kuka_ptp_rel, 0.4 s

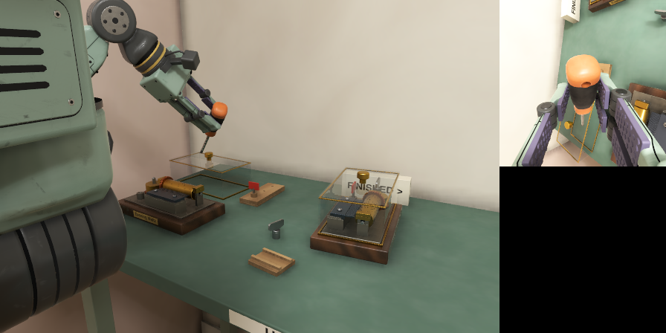R joints -82 78 47 119 87 88 58, 687 144 1039, 64 -30 -70, -75 -7 -66, 32. Torso joints 593. Base. Camera 80 -282 1143, 84 47 -28, 48 -88 -3

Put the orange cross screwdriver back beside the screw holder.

PTP_REL {A1 5.66, A2 3.07, A3 7.63, A4 2.03, A5 6.78, A6 -0.73, A7 20.56}
GRIP(0.0)
